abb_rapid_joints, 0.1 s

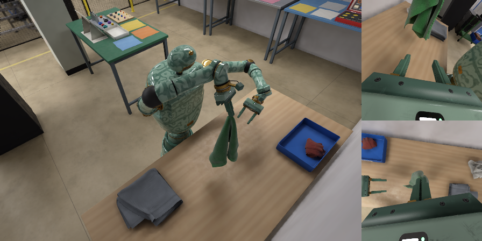R joints 149 17 -101 87 145 -106 82, 493 -50 1299, 48 -1 -88, 27 -95 16, 2. L joints 73 68 -66 112 149 -63 -33, 450 167 1053, 5 -88 -47, -98 -14 15, 57. Torso joints 309. Base. Camera 838 -603 1975, -53 40 -75, 66 75 -6
T_ROB_R: MoveAbsJ [149.0,16.7,-101.4,86.7,144.5,-105.7,82.4], vmax, fine, tool0;
T_ROB_R: g_MoveTo 2.3;
T_ROB_L: MoveAbsJ [72.6,67.7,-65.6,112.0,148.6,-62.9,-33.5], vmax, fine, tool0;
T_ROB_L: g_MoveTo 56.8;
Set_torso [308.9];
Set_base [0.0,0.0,0.0];

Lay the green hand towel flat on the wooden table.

T_ROB_R: MoveAbsJ [149.0,16.7,-101.5,86.8,144.5,-105.7,82.5], vmax, fine, tool0;
T_ROB_R: g_MoveTo 0.9;
T_ROB_L: MoveAbsJ [67.8,64.3,-63.6,111.2,151.0,-57.4,-44.9], vmax, fine, tool0;
Set_base [-0.1,0.0,0.0];
